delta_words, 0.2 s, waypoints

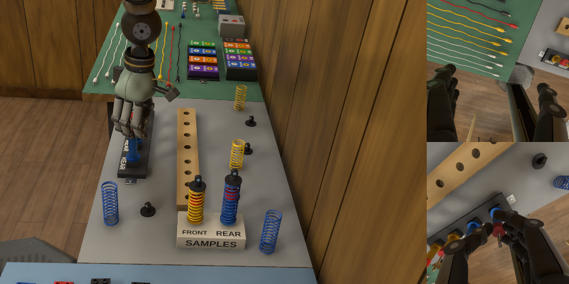R -127 519 810, -6 100 -2, -42 -4 -91, 13, tips 0 -16 144, 23 3 144, 0 15 146, -23 8 147. L -217 372 1265, 0 100 0, 27 0 -96, 126, tips 0 76 145, 23 -74 147, 0 -74 147, -23 -74 147. Base. Camera 1451, 5 55 83, 100 -8 0

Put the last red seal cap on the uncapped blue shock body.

R left 2 down 2 near 5 cw 27 close 13t500509496i500500500m500491497r500494498 L right 0 B500500500
